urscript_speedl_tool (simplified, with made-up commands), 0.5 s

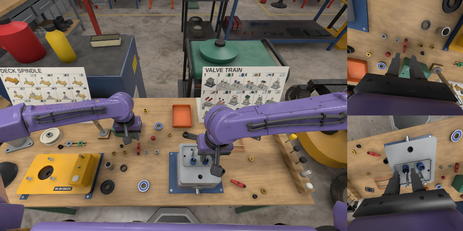R 119 512 201, 0 100 0, -100 0 -1, 31. L -174 585 319, 0 100 0, -100 0 -6, 28. Base. Camera 716, 0 80 60, 100 0 0

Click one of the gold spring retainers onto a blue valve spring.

right: speedl(in_tool([-0.042, -0.160, -0.010, 0.00, 0.00, 0.00]), a=5)
right: rq_move(153)
left: speedl(in_tool([0.000, 0.000, 0.000, 0.00, 0.00, 0.00]), a=5)
left: rq_move(179)
set_base([0.000, 0.000, 0.000])
